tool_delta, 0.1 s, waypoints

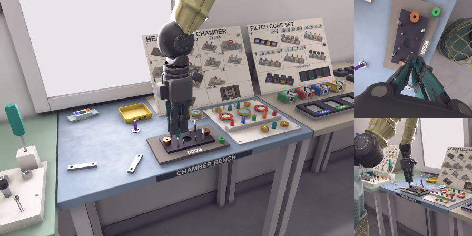R -6 357 604, 0 100 0, 37 0 -93, 7. Base. Camera 440, -1 48 88, 100 2 0

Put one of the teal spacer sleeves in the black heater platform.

R500500525501501500493 B500500501
